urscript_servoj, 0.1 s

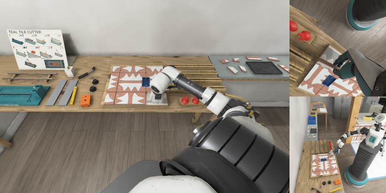R joints -2 55 101 -143 79 51, 406 -462 106, 66 -57 -50, -38 32 -87, 5, tips 15 35 125, 24 54 126, 6 56 125, -10 43 56, -22 41 51. Torso joints 440. Base. Head -40 50. Camera 51 -55 706, 49 -41 -77, -64 -77 0
servoj([-0.0425, 0.9653, 1.7705, -2.4921, 1.3837, 0.8956])
rq_move(242)
set_thumb([0.015, 0.035, 0.125])
set_index([0.024, 0.054, 0.126])
set_middle([0.006, 0.056, 0.125])
set_ring([-0.010, 0.043, 0.056])
set_little([-0.022, 0.041, 0.051])
set_torso([0.440])
set_base([0.000, 0.000, 0.0000])
set_head([-0.6984, 0.8714])

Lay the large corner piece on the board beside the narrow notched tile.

servoj([-0.0576, 0.9620, 1.7672, -2.4931, 1.3490, 0.9230])
rq_move(255)
set_thumb([0.019, 0.056, 0.118])
set_index([0.021, 0.042, 0.121])
set_middle([0.005, 0.048, 0.121])
set_little([-0.021, 0.041, 0.051])
